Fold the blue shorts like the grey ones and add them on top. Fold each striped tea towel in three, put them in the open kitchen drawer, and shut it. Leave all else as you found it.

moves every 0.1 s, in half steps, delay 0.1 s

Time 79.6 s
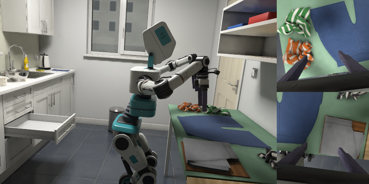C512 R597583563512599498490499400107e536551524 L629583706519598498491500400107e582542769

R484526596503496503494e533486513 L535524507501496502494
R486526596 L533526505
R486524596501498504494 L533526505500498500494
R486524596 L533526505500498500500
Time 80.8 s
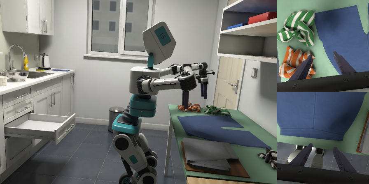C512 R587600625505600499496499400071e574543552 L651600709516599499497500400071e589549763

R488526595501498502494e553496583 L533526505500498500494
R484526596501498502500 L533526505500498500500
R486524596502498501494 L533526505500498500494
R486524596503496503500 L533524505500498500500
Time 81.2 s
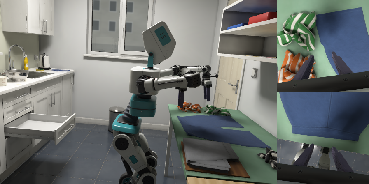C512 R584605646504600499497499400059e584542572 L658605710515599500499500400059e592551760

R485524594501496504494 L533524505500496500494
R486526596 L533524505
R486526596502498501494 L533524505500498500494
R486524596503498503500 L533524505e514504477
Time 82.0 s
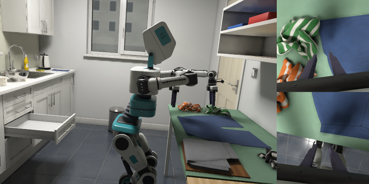C512 R578615684500600500500500400044e589547610 L671615713514599500503500400044e597554751

hold
hold
hold
B501500500
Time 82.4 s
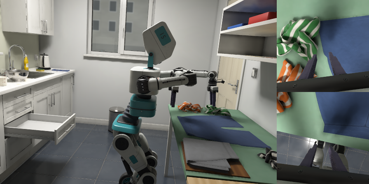C512 R578615685500600500500500400044e589547611 L671615713514599500503500400044e597554751

B510500500
B524500500
B538500500
B543500499
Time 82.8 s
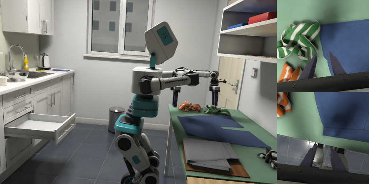C512 R587615684500600500501500400044e598547609 L680615712515599500503500400044e606554750

B537500499
B523500500
hold
hold
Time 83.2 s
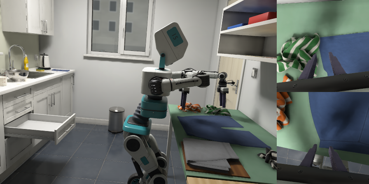C512 R599616683500600500500500400044e609547608 L692616710514599500503500400044e617554748

L498498501
hold
hold
hold
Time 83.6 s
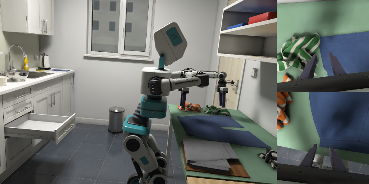C512 R598615683500600500500500400044e608547608 L691615710514599500503500400044e617554748

hold
R499510502498500501500 L496508501
R499520502498500501497 L494518500498500501495
R497528505496500499500 L490530501496500499500
R495534506494502500500 L487534499494498500492
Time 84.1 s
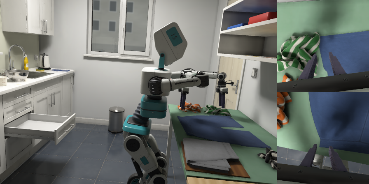C512 R598618683500600499500499400044e608549610 L690618710514599499503499400044e616556751

R496538507494502500500 L485536500494498502500
R497540505496502499500 L487538499494500502500
R499540502 L492538502
R499540502500500500500 L497538503
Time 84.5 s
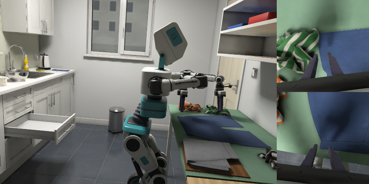C512 R597627684500600495499495400041e608552614 L687626710514599496504495400036e614560754

R500540500 L501540504
R500538500 L501540504
R500532500 L501532502
R500522500 L501522502
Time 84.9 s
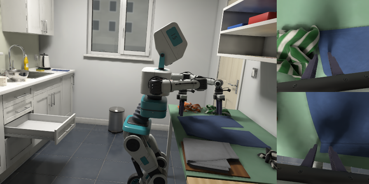C512 R597635685500600495499495400041e608556615 L687635711514599495503495400036e614564754

R500512500 L500512500
hold
hold
hold
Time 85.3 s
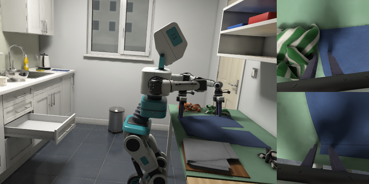C512 R597637685500600495499495400041e608557615 L687637711514599495503495400036e614565754

R500504500 L500502500
R500506500 L500506500
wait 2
R499504498500500500493 L499502498500500500495
R501504496500500500487 L501502496500500500490
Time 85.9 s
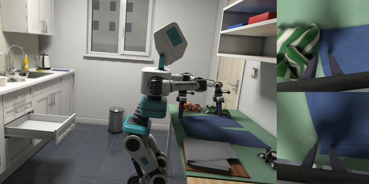C512 R597638684500600495499495400041e608557615 L687637711514599495504495400036e614565754

R500504494
R500504492501500502482 L500502494500500500486
R499504496
R499504496500500500493 L501502496500500500493
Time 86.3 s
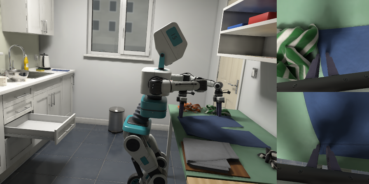C512 R597638683500600495499495400023e609557614 L687637710514599495504495400021e614565754

R498504494 L500502494
R500504494500500500494 L500502492500500500495e501492498
R500504492 L500502492
R500504494500500500496 L500504494500500500497
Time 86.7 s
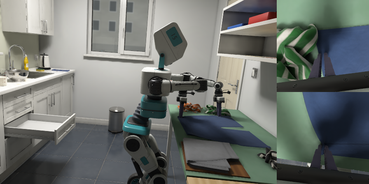C512 R597637682500600495499495400011e609557613 L687637709514599496504495400010e615564753

R500504492 L500502494
R500504492500500500495 L501502496500500500495
R499504490499500502495 L500504494
R499504490 L501502496
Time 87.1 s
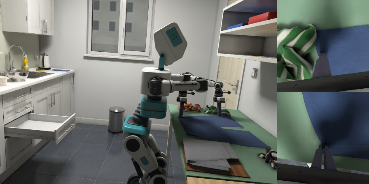C512 R597637681500600495499495400008e609557611 L687637708514599496504495400000e615564752

R500504494498500501500 L501502496
hold
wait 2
R498500494 L501498498
R500494492 L501492496
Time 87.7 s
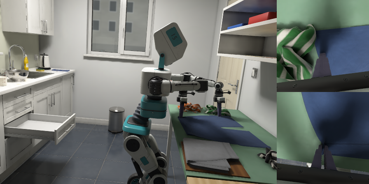C512 R597637681500600495499495400008e609557611 L687637708514599496504495400000e615564752

R499486490 L500484492
R498480492 L500478492
R498478492 L498478494
R500478492 L498478494
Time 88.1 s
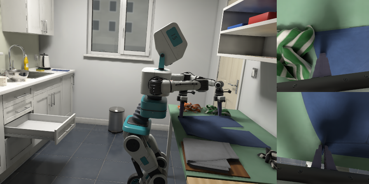C512 R597634679500600495499495400008e609555609 L687634706514599496504495400000e615562752

R498482494 L500482494
R499486496 L500486494
hold
L500498500
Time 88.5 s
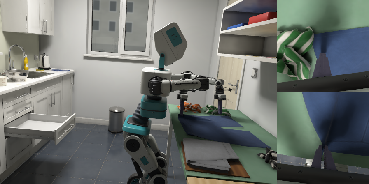C512 R597630678500600495499495400008e609553608 L687630705514599496504495400000e616561751

hold
hold
L500504500502500506519
L502508499503500512537
L501508498503500512500
